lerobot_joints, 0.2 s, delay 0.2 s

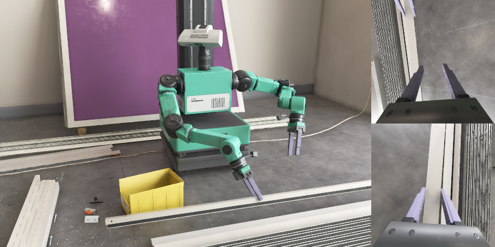R joints 53 9 -69 66 47 -53 139, 605 52 77, 39 40 -83, 91 -2 42, 38. L joints -17 77 9 127 75 -62 120, 457 295 177, 39 -26 -88, -91 0 -41, 50. Torso joints 20. Camera 1699 -517 791, -92 23 -31, 25 97 -2
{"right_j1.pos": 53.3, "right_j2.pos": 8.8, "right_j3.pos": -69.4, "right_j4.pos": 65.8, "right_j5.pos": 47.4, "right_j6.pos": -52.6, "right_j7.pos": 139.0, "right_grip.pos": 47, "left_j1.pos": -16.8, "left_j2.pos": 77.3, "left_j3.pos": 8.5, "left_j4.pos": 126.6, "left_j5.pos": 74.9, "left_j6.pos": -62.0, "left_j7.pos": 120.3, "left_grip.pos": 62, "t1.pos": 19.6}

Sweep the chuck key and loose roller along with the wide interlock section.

{"right_j1.pos": 51.2, "right_j2.pos": 5.2, "right_j3.pos": -70.2, "right_j4.pos": 57.3, "right_j5.pos": 47.9, "right_j6.pos": -47.1, "right_j7.pos": 135.3, "right_grip.pos": 37, "left_j1.pos": -17.0, "left_j2.pos": 77.1, "left_j3.pos": 8.7, "left_j4.pos": 126.7, "left_j5.pos": 74.8, "left_j6.pos": -62.1, "left_j7.pos": 120.3, "left_grip.pos": 62, "t1.pos": 19.8}
